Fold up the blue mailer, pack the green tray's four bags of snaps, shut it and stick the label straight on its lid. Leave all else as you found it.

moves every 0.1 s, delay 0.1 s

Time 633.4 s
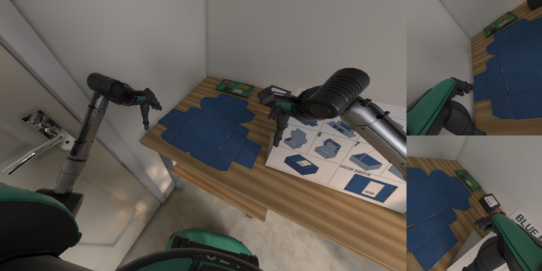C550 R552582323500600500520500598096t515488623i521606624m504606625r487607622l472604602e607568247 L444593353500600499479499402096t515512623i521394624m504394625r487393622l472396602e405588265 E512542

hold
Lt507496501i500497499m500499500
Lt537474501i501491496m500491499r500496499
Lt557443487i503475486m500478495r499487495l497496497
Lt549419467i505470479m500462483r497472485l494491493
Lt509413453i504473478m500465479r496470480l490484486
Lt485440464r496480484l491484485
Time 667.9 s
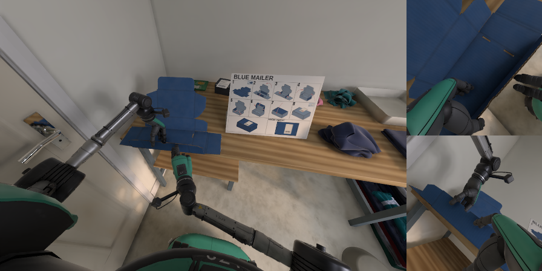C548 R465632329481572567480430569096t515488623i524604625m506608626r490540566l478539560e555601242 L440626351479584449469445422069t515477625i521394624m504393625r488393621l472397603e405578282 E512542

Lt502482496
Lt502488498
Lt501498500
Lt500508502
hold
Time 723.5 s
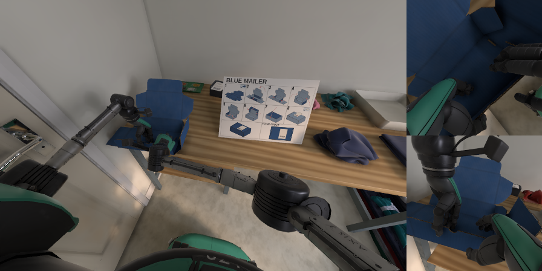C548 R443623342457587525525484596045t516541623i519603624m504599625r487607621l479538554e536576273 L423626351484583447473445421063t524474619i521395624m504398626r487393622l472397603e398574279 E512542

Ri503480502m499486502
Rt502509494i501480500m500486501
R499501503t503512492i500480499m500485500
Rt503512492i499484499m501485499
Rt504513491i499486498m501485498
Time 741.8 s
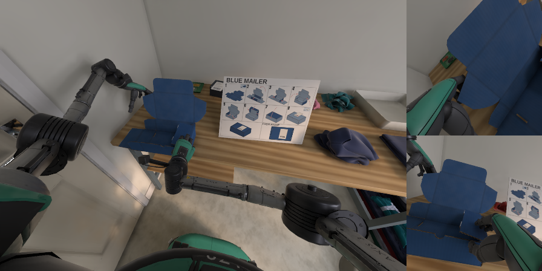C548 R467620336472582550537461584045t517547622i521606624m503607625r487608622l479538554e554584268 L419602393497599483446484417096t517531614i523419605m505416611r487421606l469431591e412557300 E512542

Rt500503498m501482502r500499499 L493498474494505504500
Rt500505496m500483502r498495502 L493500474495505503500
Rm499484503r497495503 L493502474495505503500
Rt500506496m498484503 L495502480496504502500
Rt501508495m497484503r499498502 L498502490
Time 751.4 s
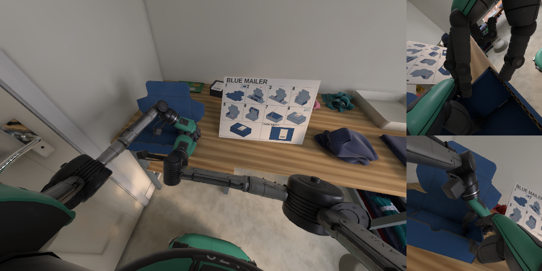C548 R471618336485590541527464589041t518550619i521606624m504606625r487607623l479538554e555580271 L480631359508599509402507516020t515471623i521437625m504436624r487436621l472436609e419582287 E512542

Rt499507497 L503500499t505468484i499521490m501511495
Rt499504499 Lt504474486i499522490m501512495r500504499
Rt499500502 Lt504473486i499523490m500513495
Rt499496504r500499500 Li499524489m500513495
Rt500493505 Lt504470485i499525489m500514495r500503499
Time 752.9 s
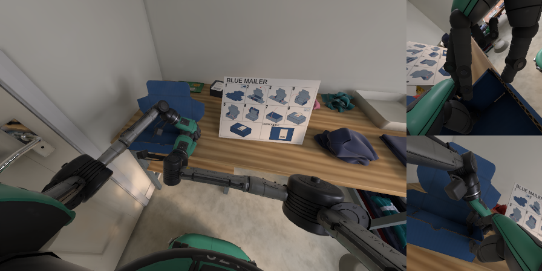C548 R471618336485590541527464589041t516550620i521606624m504606625r487606622l479538554e555580271 L481631359508599510402507516003t515461621i520443624m506443624r488442620l473439608e419582287 E512542

Rt501508494
Rt503504496
Rt504499499
Rt504494502i500499500m499500500
R501501500498500500500t502489505m498500500 Lt502475489i500518492m499511495
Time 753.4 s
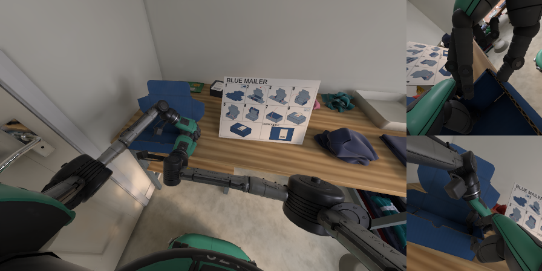C548 R471617335485590541527464589037t519554616i521606624m505606625r487606622l479538554e555580271 L481630359508599510402507516003t515461622i520443624m506443624r488442620l473439608e419582287 E512542

R501504500496499501500t500493504i500498500 L500501499t501483493i500514494m498508496r501501500
R501507500496499501500t498499502i500498501m500500501 Lt500488496i499511496m498507497r501500500l500499500
R501508500497499500500t496503501i500498501m501500500 Lt499491497i497509497m499508496
R500509499t493503500i500498501m502500500 Lt499493498m501507497r500499501
R500510500t493505499i500501500m502499500 Lt500494498i499508497m501505498r499498501
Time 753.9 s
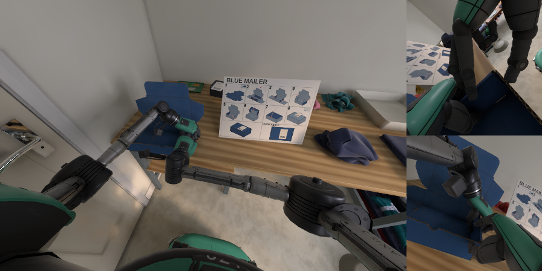C548 R472620335484592537526468591044t517546621i521603625m504607625r487606622l479538554e555581271 L481631359508599509402506516005t514464623i521444625m503444624r488442620l473438608e419582287 E512542

R500510500t496508497m502498501 Lt501494498i500507497m501503498l500499501
R501512500t500508497i500503499m501496502 Lt501491498i500507498m500504499
R501512501t504504498 Lt502491498i500506498
Rt504500500m500495502 Lm500503499l500501500
Lm500503499
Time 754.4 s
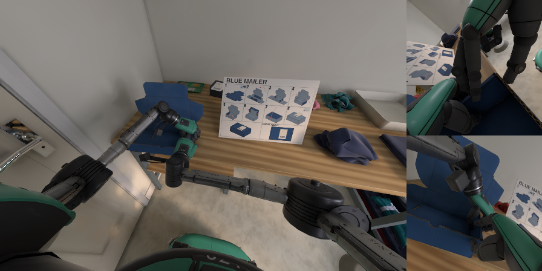C548 R472622335485591539526466590043t515551620i521606624m506612624r487606622l479538554e555582271 L481631359508599510402506516006t513466624i521446625m504445625r487440621l472437609e419582288 E512542

hold
Ll500501500
Lt503491498i500505499
hold
R501504502 Ll500501500
R501497503e502496504
R503490501t501498500e506494505 Lt503490497i499506497m500504498
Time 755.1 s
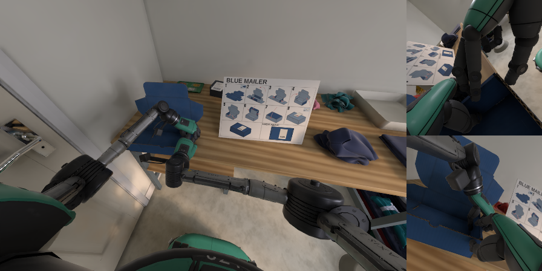C548 R472622335485591539526465590044t516550620i521606624m507612623r487606622l479538554e555582270 L481631359508599510402506516006t513466624i521446625m504445625r487440621l472439609e419582287 E512542

R507484497t501496501
R513479492t501496501
R519478488t501497500
R526476488t500502499 L505499498
R532473491t500504499e533492499 L514499496
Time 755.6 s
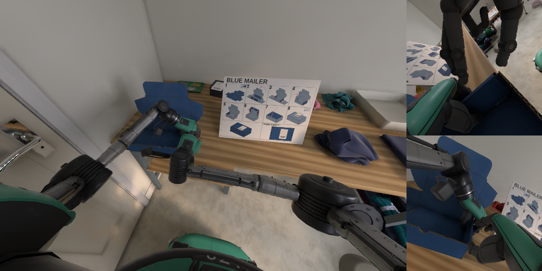C548 R477613332484592536526468591047t517545622i521606624m506606626r487606622l479538554e561579271 L481631359508599509402507516005t514466624i521446625m503446625r487440621l472440609e419582287 E512542

R539476495499499499500e538489497 L525500493500501500500
R546483497498498498500e543488493 L535500490
R551488498497497496500e546487488 L541499489500501500500
R552489499497497496500e545485485 L543499488500502500500
R551489500497497496500e543483482 L542498488
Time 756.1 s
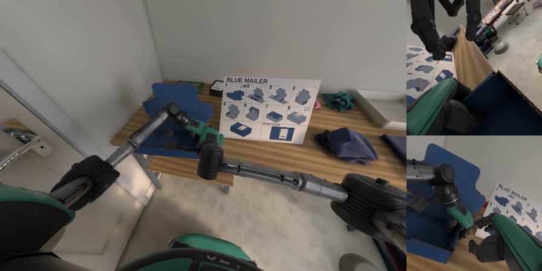C548 R495604329485593534524470592043t518548621i521606624m506606626r487606622l479538554e582574267 L492631355508599509402507517005t514466624i521446625m503446624r487440621l472440609e424584287 E512542

R550490500497497496500t499500500e542481479 L541500488500502499500
R550490499497497496500e540479477 L541500488
R551489499496497496500 L542499488500501500500
R551490499496497496500 L542500488500502500500
R551489500497497496500 L542499488
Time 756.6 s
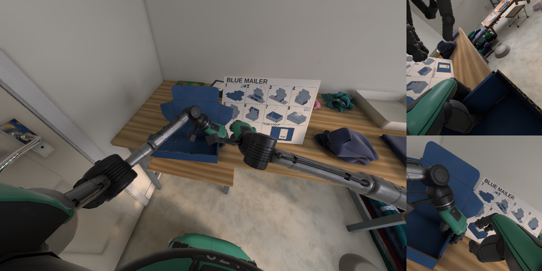C548 R525598329491596527516474595043t517549621i521606624m506606626r487606622l479538554e604564256 L516630349509599509402507520005t514466624i521446625m503446624r487440621l472440609e436585289 E512542

R551489499497497496500 L541499488500501500500
R551489499497497496500e526473468 L541499488501501500500
R551489499497497496500 L536500489500502500500
R551489500497497496500 L528499492
R551489500497497496500 L517500495
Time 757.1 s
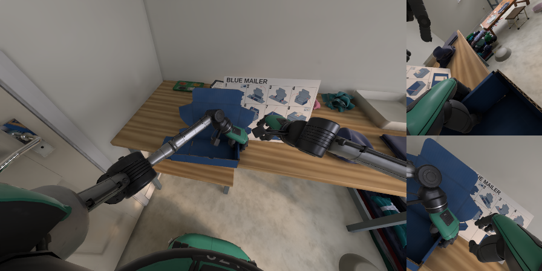C548 R551593328496598522509479597043t517549621i521606624m506606626r487606622l479538554e618552240 L537631343508599508403506523005t514466624i521446625m503446624r487440621l472440609e450584291 E512542

R550489500497497496500
R537492499497498497500 L501499499501500499500
R517496500 L499499500
R504499500
hold
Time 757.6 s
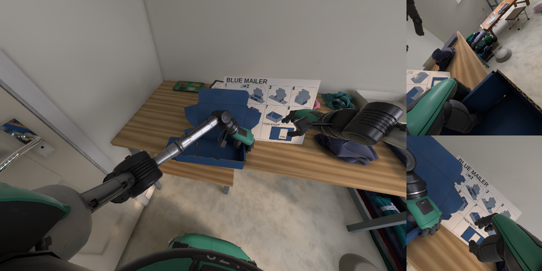C548 R572589328501599517504483599043t517549621i521606624m506606626r487606622l479538554e623544228 L542630341509599509403507524005t514466624i521446625m503446624r487440621l472440609e453583291 E512542

Lt501490497i500506498m501503499l500501500
Lt500495499i500503499m500501500
L500499500t500501500i499500500m499500500l500499500
L500498500i500499500m500499500r500499500l500498500
Lt500502500i500498500m500498500r500498500l500497500
L500498500t500501500i500498500m500498500r500497500l500497500
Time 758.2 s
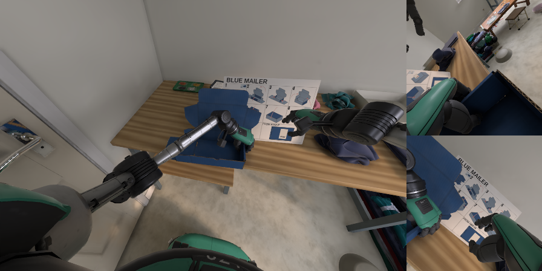C548 R572589328501599517504483599043t517549621i521606624m506606626r487606622l479538554e623544228 L542630341509599509403507524008t514468624i521444625m503445625r487440621l472439609e453583290 E512542

Lt500503500i500497500m500497500r500496500l500496500
L500498500t501508500i500490500m500489500r500491500l500491500
Lt501508500i500489500m500487500r500491501l500491500
L500490499t501505500i500491500m501490500r500495501
L499478497r500499500
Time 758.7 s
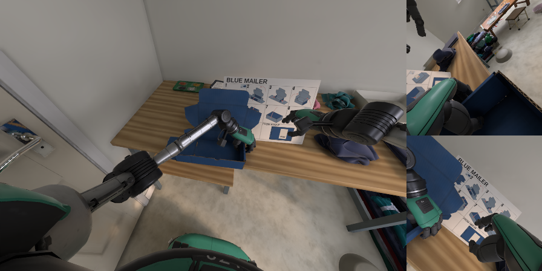C548 R572589328501599517504483599043t517549621i521606624m506606626r487606622l479538554e623544228 L542629342509599509403507524028t515476625i521433625m503433625r487429621l472429609e453583291 E512542

L499468497r500501500
L499466497
L498466497
L496467497
L494471498499496500500
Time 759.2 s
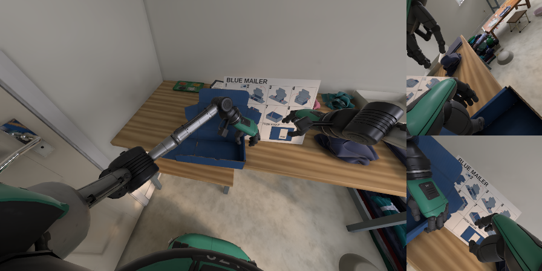C548 R572589328501599517504483599043t517549621i521606624m506606626r487606622l479538554e623544228 L541613340509599509403507524031t515477624i521431625m504430625r487430622l472427609e450581293 E512542

L490479499498489501500e486497503
L487485499497484501500e481500501
L485488500497482501500e481502499
L483490500497481501500
L482490500497481501500
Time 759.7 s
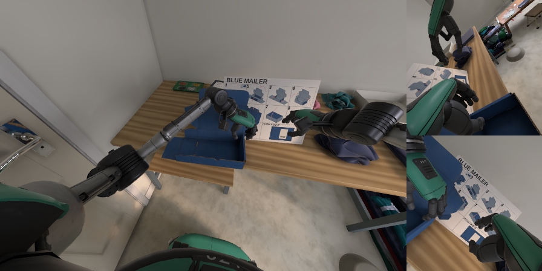C548 R572589328501599517504483599043t517549621i521606624m506606626r487606622l479538554e623544228 L535604340506600507400506500031t515477624i521431625m504430625r487430622l472427609e443581294 E512542

L482490500497482501500
L482491500497482501500
L483490501497481501500
L482491500497481501500
L482490501498482501500
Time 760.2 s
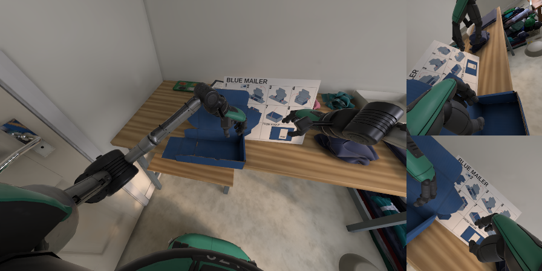C548 R572589328501599517504483599043t517549621i521606624m506606626r487606622l479538554e623544228 L525599340502600503406503466031t515477624i521431625m504430625r487430622l472427609e436583291 E512542

L481491501498482501500
L477493501497482501500
L469494503498483501500
L460496505499484501500
L452499507499486501500
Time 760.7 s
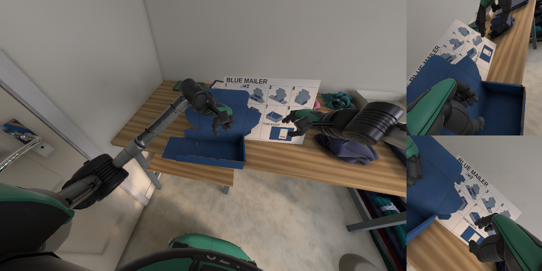C548 R572589328501599517504483599043t517549621i521606624m506606626r487606622l479538554e623544228 L512595341501600500421501438031t515477624i521431625m504430625r487430622l472427609e429584289 E512542

L447501508499487501500
L447502508500487500500
L447502508500487500500
L447502507500487501500
L460501505500490501500
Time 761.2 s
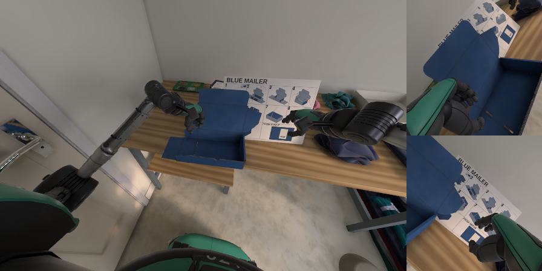C548 R572589328501599517504483599043t517549621i521606624m506606626r487606622l479538554e623544228 L485596345501600500439500421031t515477624i521431625m504430625r487430622l472427609e411584280 E512542

L481500503
hold
hold
hold
hold
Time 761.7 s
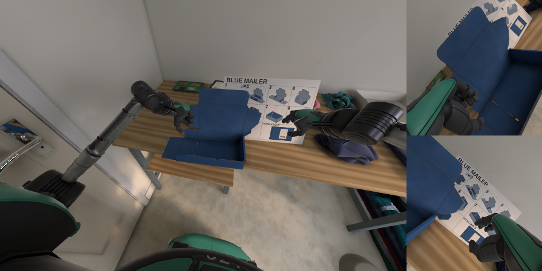C548 R572589328501599517504483599043t517549621i521606624m506606626r487606622l479538554e623544227 L478596346500600500444500417031t515477624i521431625m504430625r487430622l472427609e405583276 E512542

Lt500491500i500490500m500491500r500509500l501508500
Lt500489500i500480501m500484502r500518494l501517498
Li499485501m500480503r501518493l502516497
Li499491501m500480501r502517492l504515495
Li500494501m500481499r502515490l506514494
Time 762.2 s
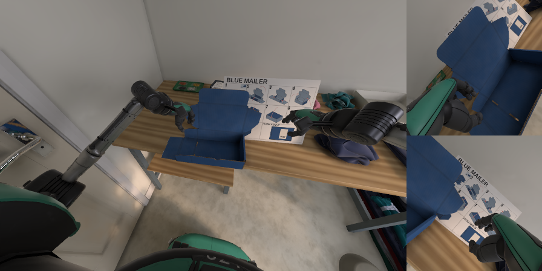C548 R572589328501599517504483599043t517549621i521606624m506606626r487606622l479538554e623544228 L478596346500600500444500417039t515467625i520413626m504411628r488448616l474444607e405583276 E512542

Li500494500m500485498r502514489l505513493
Li500493499r502513488l505512492
Li500493499m500497499r502512487l505511491
Lr501510487l505510490
Li500496500r501509486l505509489
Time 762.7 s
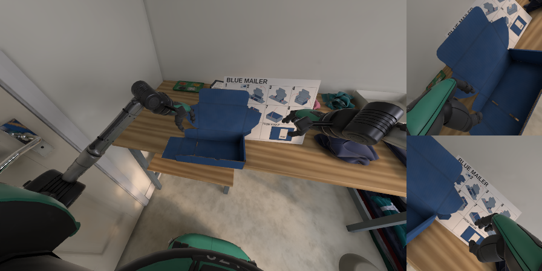C548 R572589328501599517504483599043t517549621i521606624m506606626r487606622l479538554e623544228 L478596346500600500444500417053t515466625i520402626m504394626r491470597l480465595e405583276 E512542

Li501496499r501505489l504506491
Li501494499r500502491l504504492
Lr500500493l503502494
Rt500494502 Lr499499494l503501494
Rt499476506m499500500l501497505 Lr499499495l503500495
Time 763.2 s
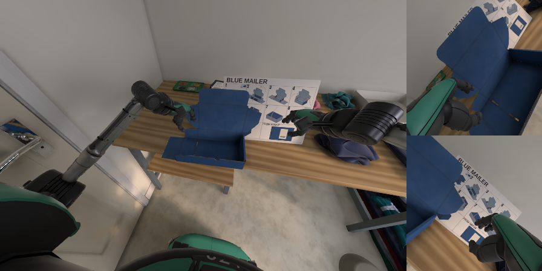C548 R572589328501599517504483599043t517548621i521606624m506606626r487606622l479538554e623544228 L478596346500600500444500417056t515466624i521395624m504394625r492477580l482473582e405583276 E512542

Rt498455506l501498528 Lr499498495l503500495
Rt499449500l497522550 Lr499498495l502499495
Rt500463496m499500500l490560544 Lr500498495l502499495
Rl492562520 Lr500497495l502499495
Rl495543496 Lr499497496l502499495
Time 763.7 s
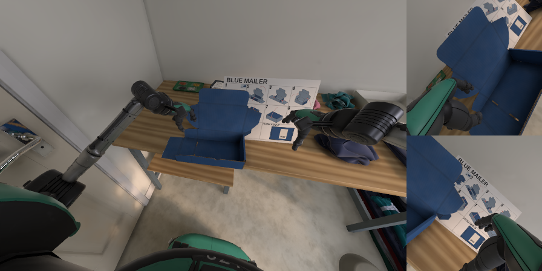C548 R572589328501599517504483599096t516492624i521606624m505606626r487606622l474576611e623544228 L478596346500600500444500417057t515466624i521395624m504394625r492474571l482473575e405583276 E512542

Rl500516493 Lr499497496l502499495
Rl500508496 Lr499497496l501499495 B500500501
Lr499497496l501499495 B499500511
Lr499496496l501498495 B496500528
Lr499496497l501498495 B494501545
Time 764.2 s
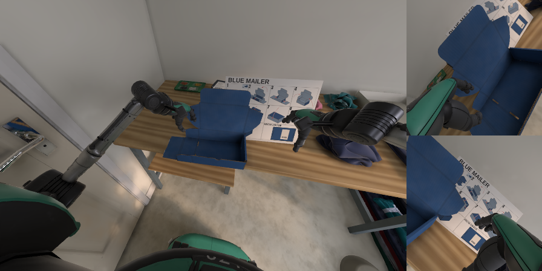C548 R572589328501599517504483599096t516488623i521606624m504606626r487606622l472603603e623544226 L478596346500600500444500417057t515466624i521395624m504394625r491469564l481471567e406583277 E512542

Lr499496497l501498496 B493501555
Lr499496497l500498496 B493501556
Ll500497496 B494501547
R501500500 Ll500497496 B496501531
Ll500497496
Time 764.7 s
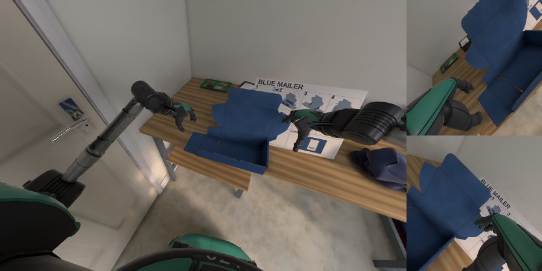C548 R572589328501599517504483599096t516488623i521606624m504606626r487606622l472604602e623544227 L478596346500600500444500417057t515466624i521395624m504394625r490463559l480467560e406583278 E512542

Ll500497496
Ll500497497
Ll500497497
hold
hold
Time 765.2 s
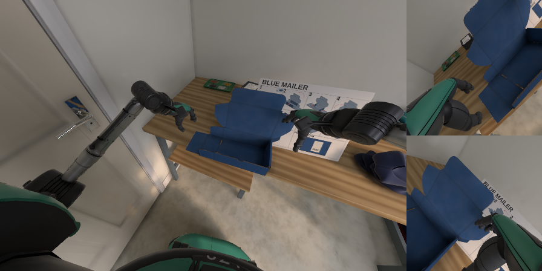C548 R572589328501599517504483599096t516488623i521606624m504606626r487606622l472604602e623544228 L478596346500600500444500417057t515466624i521395624m504394625r490462559l479463555e405583276 E512542

hold
hold
R491506498492502501500
R481513495484503502500
R475517495480504503500
R476517496480504503500
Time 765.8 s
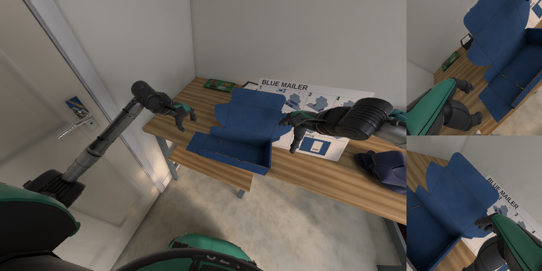C548 R568591327500600506506494600096t516488623i521606624m504606626r487606622l472604602e621546233 L478596346500600500444500417057t515466624i521395624m504394625r490462559l479462554e405583277 E512542

R477517496481504503500
R477517496481504503500 L501502502499501500500
R477518497480504503500 L506514515495505497500
R477518499480504502500 L512528530491509495500
R478519500480504502500 L515536538489510494500
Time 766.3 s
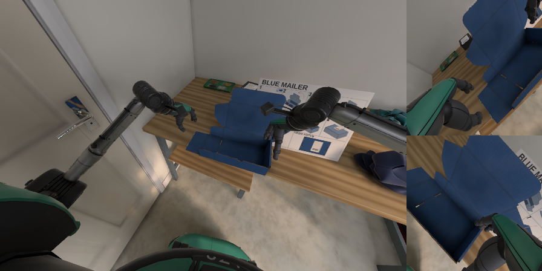C548 R557600324494597475513526596096t516488623i521606624m504606626r487606622l472604602e613552250 L478597347500600499443499418057t515466624i521395624m504394625r490462559l479462554e407583278 E512542

R479520500481504503500 L515537540489510494500
R482521500484503503500 L516535540491508495500
R486523500488503502500e483507516 L517533539495506496500
R492524500493502501500 L523529532
R497525500 L528526523
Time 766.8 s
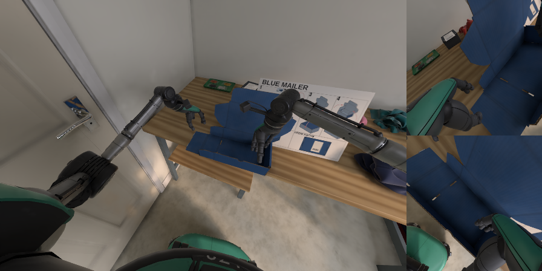C548 R546611322487582444517557580096t516488623i521606624m504606626r487606622l472604602e602557262 L487616367508597479429491430057t515466624i521395624m504394625r490462559l479462554e424581290 E512542

R499526499 L534519506
R500526499 L533512490
R500525499 L516506481
R500524499 L495502478
R500515500 L486500477
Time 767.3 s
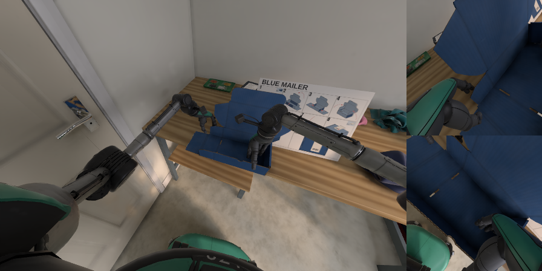C548 R545624322487580442518559578096t516488623i521606624m504606626r487606622l472604602e599561263 L501625369508597479428491431057t515466624i521395624m504394625r490462559l479462554e434581292 E512542

Rm500504500 L488499475
Ri501503499m500507499 L495499475i499505502
R500508497m501508499 L502500475i499508503
Ri502504499m501509499 L510500476i499508503
Rm501510499r501501500 L515499478i500508502
